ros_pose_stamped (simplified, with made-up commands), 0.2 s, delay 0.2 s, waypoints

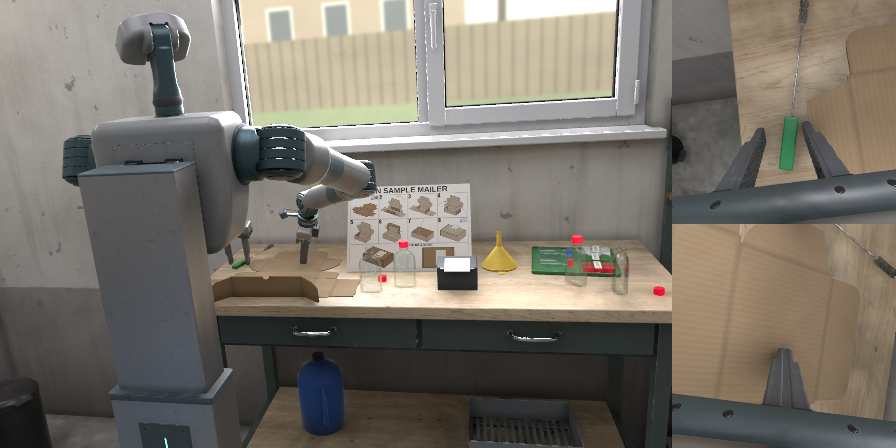R 778 -54 17, 30 24 -92, 95 1 31, 0. L 773 191 17, 29 6 -95, 3 -100 -5, 55. Base. Camera -1142 -630 690, 94 22 -26, 20 -98 -8
right_pose: {position: {x: 0.7778, y: -0.0543, z: 0.0172}, orientation: {x: 0.674, y: 0.711, z: 0.196, w: 0.026}}
right_gripper: {position: 0.0000}
left_pose: {position: {x: 0.7727, y: 0.1910, z: 0.0167}, orientation: {x: -0.989, y: -0.009, z: -0.148, w: 0.029}}
left_gripper: {position: 0.0546}
base: {forward: 0.0000, left: 0.0000, turn_left: 0.000}

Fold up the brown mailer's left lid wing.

right_pose: {position: {x: 0.7778, y: -0.0543, z: 0.0072}, orientation: {x: 0.675, y: 0.712, z: 0.194, w: 0.023}}
right_gripper: {position: 0.0001}
left_pose: {position: {x: 0.7747, y: 0.1812, z: 0.0367}, orientation: {x: -0.989, y: -0.008, z: -0.148, w: 0.024}}
left_gripper: {position: 0.0562}
base: {forward: 0.0004, left: -0.0007, turn_left: 0.000}
